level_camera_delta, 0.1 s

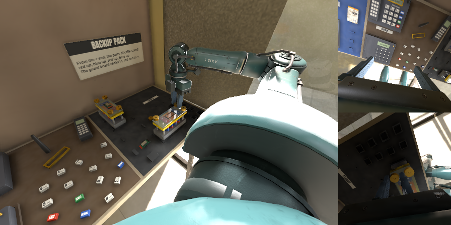R 33 336 477, -1 100 0, 59 1 -81, 28. L -412 154 96, 0 100 0, 60 0 80, 110. Base. Head -53 39. Camera 436, 0 63 77, 100 0 0

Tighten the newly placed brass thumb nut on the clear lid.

R500500500500445500500 L500500500 B500500500
